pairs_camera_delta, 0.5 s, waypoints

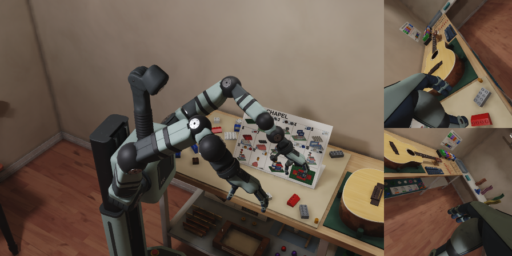R 153 203 1137, 2 82 58, 96 15 -24, 81, tips 13 -10 103, 18 89 104, 3 90 105, -11 90 102. L 421 186 1657, 2 81 58, -98 -11 19, 50, tips 13 -8 104, 20 -71 105, 5 -70 105, -9 -34 56. Base. Camera 1335, -2 -81 -58

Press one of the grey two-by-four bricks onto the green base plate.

R: position x=+1 y=+0 z=+0 rotation rx=+0.0 ry=-0.1 rz=+0.1 | L: position x=+49 y=+91 z=+42 rotation rx=-0.2 ry=-5.2 rz=-4.0 grip=-4 thumb thumb_x=+0 thumb_y=-2 thumb_z=+0 index index_x=+1 index_y=+2 index_z=+0 middle middle_x=+0 middle_y=+2 middle_z=+0 ring ring_x=+0 ring_y=+0 ring_z=+0
